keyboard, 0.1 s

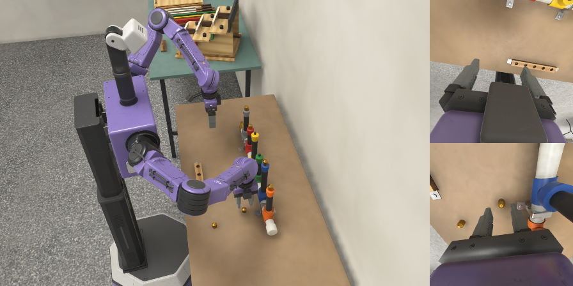R 69 1286 992, 0 100 0, 98 0 21, 40. L -62 1127 1345, 0 100 0, 13 0 -99, 94. Base. Camera 2146, -3 69 72, 100 4 0

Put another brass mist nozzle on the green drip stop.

R> f7
